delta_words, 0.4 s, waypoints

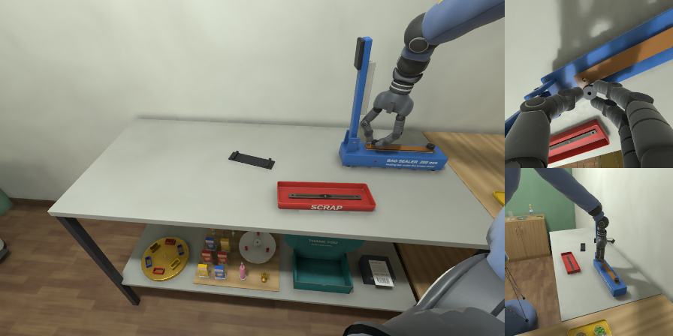R 440 474 705, -5 100 0, 82 5 -58, 13, tips 0 -21 177, 15 16 178, -15 14 178. Camera 590, 0 65 76, 100 0 0

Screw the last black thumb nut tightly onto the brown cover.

R left 3 down 4 away 13 tipaway 0 close 13t500507498i500494498m500494498
